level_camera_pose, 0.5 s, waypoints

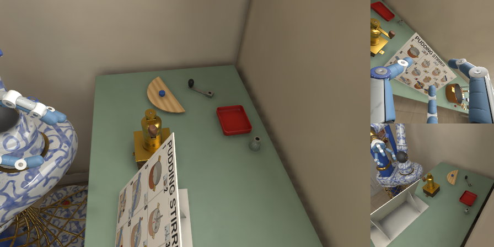R -209 330 262, 90 42 -9, 8 -37 -93, 80, tips 0 -53 147, 39 22 147, -39 22 147. Base. Camera 699, 3 75 66, 100 -4 0
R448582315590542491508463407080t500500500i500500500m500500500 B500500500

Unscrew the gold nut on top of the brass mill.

R455588326582557506509498400044t500520499i486492499m514492499
